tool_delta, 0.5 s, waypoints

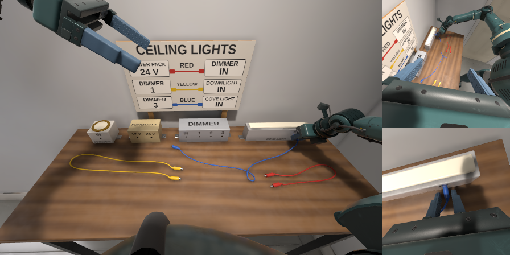R 455 467 454, -2 86 50, 100 1 2, 26. L -96 80 296, 80 60 7, 8 1 -100, 110. Base. Head -12 42. Camera 511, 0 67 74, 100 0 0

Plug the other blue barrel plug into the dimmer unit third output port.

R503461467507500487500 L500500500 B500500500
